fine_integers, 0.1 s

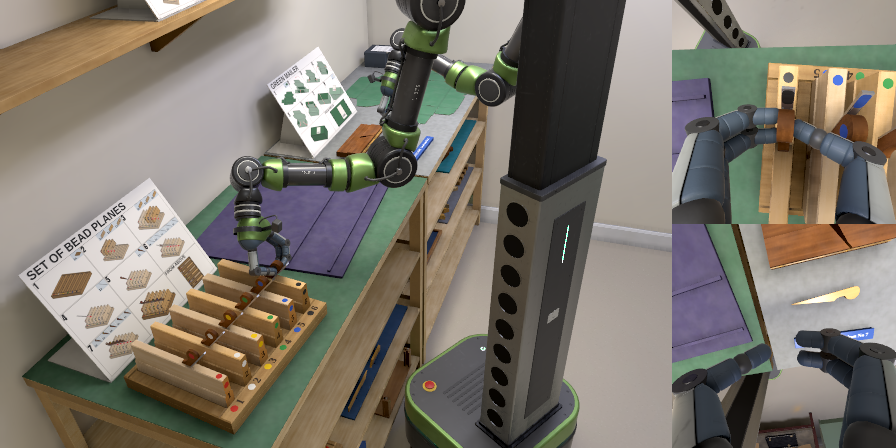R 554 -54 173, 11 5 -99, 41 -91 0, 24, tips 0 -21 129, 12 20 130, -12 20 130. L 147 632 129, -37 -22 -90, -41 91 -6, 8, tips 0 14 129, 12 -11 129, -12 -11 129. Base. Camera -836 1117 972, 69 -46 -55, -59 -80 -8
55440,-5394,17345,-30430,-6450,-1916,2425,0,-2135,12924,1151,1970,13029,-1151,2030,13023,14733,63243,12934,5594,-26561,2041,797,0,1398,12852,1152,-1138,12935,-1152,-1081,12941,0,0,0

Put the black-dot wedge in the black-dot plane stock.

55414,-5381,17348,-30432,-6451,-1918,2411,0,-2152,12932,1151,1970,12959,-1151,1959,13013,14440,63094,12741,5596,-26547,2069,0,0,1291,12839,1151,-1033,12928,-1152,-1031,12934,-11,3,0
